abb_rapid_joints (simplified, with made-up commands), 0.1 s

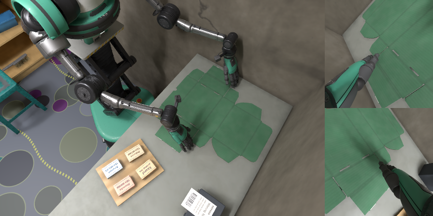R joints 49 9 -31 56 27 -81 1, 578 -136 835, -38 -12 -92, 87 29 -40, 28, tips 55 104 74, 26 141 100, 5 153 102, -18 145 97, -39 121 87. L joints 45 14 -3 54 15 -83 -11, 578 315 835, -40 5 -91, -91 7 40, 30, tips 55 -104 74, 27 -144 97, 5 -153 102, -18 -145 98, -40 -122 87. Torso joints 322. Base. Camera 751 -452 1755, -28 38 -88, 80 60 1
T_ROB_R: MoveAbsJ [48.6,9.0,-30.6,55.5,27.4,-80.5,1.0], v10, fine, tool0;
T_ROB_R: g_MoveTo 28.4;
T_ROB_R: Set_thumb [55.4,103.8,74.2];
T_ROB_R: Set_index [26.1,140.8,100.4];
T_ROB_R: Set_middle [4.7,153.5,102.0];
T_ROB_R: Set_ring [-17.6,145.1,97.4];
T_ROB_R: Set_little [-39.5,121.3,87.4];
T_ROB_L: MoveAbsJ [44.5,14.1,-3.4,54.0,14.5,-82.6,-10.5], v10, fine, tool0;
T_ROB_L: g_MoveTo 29.9;
T_ROB_L: Set_thumb [55.4,-103.7,74.4];
T_ROB_L: Set_index [27.0,-143.7,96.7];
T_ROB_L: Set_middle [4.6,-153.4,102.1];
T_ROB_L: Set_ring [-17.8,-144.7,98.0];
T_ROB_L: Set_little [-39.5,-121.6,87.1];
Set_torso [322.5];
Set_base [0.0,0.0,0.0];

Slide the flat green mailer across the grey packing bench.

T_ROB_R: MoveAbsJ [48.6,8.9,-30.6,55.1,27.4,-80.2,0.9], v20, fine, tool0;
T_ROB_R: g_MoveTo 28.6;
T_ROB_R: Set_thumb [55.7,103.6,74.9];
T_ROB_R: Set_index [26.3,143.5,96.8];
T_ROB_R: Set_middle [4.8,153.5,102.0];
T_ROB_R: Set_ring [-17.8,144.6,96.9];
T_ROB_R: Set_little [-40.1,123.5,84.7];
T_ROB_L: MoveAbsJ [44.5,14.0,-3.4,53.6,14.5,-82.2,-10.6], v20, fine, tool0;
T_ROB_L: g_MoveTo 30.0;
T_ROB_L: Set_thumb [55.3,-103.6,74.6];
T_ROB_L: Set_index [27.2,-143.2,97.1];
T_ROB_L: Set_middle [4.6,-153.0,101.5];
T_ROB_L: Set_ring [-17.9,-144.8,97.8];
T_ROB_L: Set_little [-40.1,-123.5,84.6];
Set_base [0.1,0.1,0.0];
